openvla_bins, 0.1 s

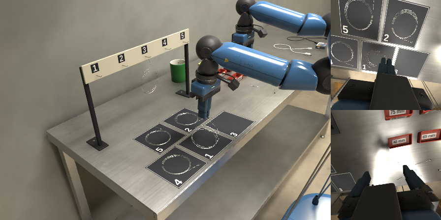R 325 -207 1168, 7 87 49, 67 -41 62, 94. L 127 11 908, 1 84 55, 68 -41 61, 5. Base. Camera 553, -7 -87 -49

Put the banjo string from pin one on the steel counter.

128 128 128 128 128 128 255 128 136 135 126 128 127 18 128 128 128
